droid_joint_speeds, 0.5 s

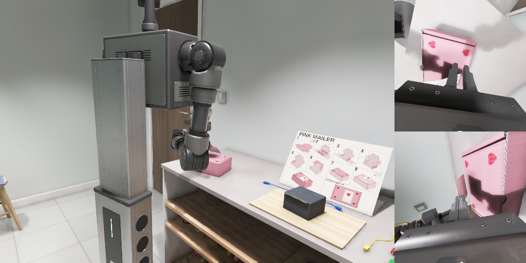R joints -4 -3 -54 101 58 -27 -104, 467 -26 161, 91 2 -42, -42 -1 -91, 0. L joints 83 2 -117 73 -62 -1 76, 540 55 151, 2 0 -100, 100 4 2, 13. Torso joints 923. Base. Camera -690 -746 542, 80 55 -22, 57 -82 2

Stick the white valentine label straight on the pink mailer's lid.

[-0.03, 0.03, 0.00, -0.22, -0.10, 0.15, 0.23, 1.00, 0.00, 0.00, 0.00, 0.00, 0.00, 0.00, 0.00, 0.88, 0.000, 0.000, 0.000, 0.000]
